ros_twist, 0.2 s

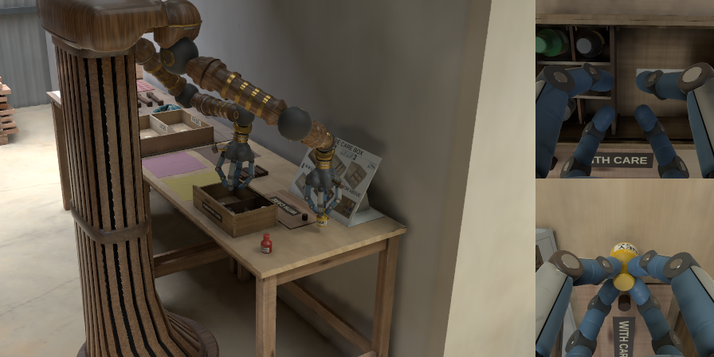R 600 -373 944, 0 0 -100, -71 71 0, 18, tips 0 -19 178, 18 0 178, 0 19 179, -20 0 179. L 374 -84 997, -19 0 -98, -69 71 13, 41, tips 0 30 179, 30 0 179, 0 -30 179, -30 0 179. Base. Camera -843 -2199 2045, 50 77 -39, 84 -54 1

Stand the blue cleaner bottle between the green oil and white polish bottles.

right_twist: {linear: {x: -0.016, y: 0.028, z: 0.096}, angular: {x: 0.00, y: 0.00, z: 0.00}}
right_gripper: {position: 0.003}
right_thumb: {thumb_x: 0.000, thumb_y: 0.005, thumb_z: 0.000}
right_index: {index_x: -0.010, index_y: 0.000, index_z: -0.006}
right_middle: {middle_x: 0.000, middle_y: -0.010, middle_z: -0.005}
right_ring: {ring_x: 0.010, ring_y: 0.000, ring_z: -0.005}
left_twist: {linear: {x: 0.118, y: 0.195, z: -0.002}, angular: {x: -0.01, y: -0.06, z: -0.01}}
left_gripper: {position: 0.044}
left_thumb: {thumb_x: 0.000, thumb_y: 0.000, thumb_z: 0.000}
left_index: {index_x: 0.000, index_y: 0.000, index_z: 0.000}
left_middle: {middle_x: 0.000, middle_y: 0.000, middle_z: 0.000}
left_ring: {ring_x: 0.000, ring_y: 0.000, ring_z: 0.000}
cmd_vel: {linear: {x: 0.000, y: 0.000}, angular: {z: 0.00}}
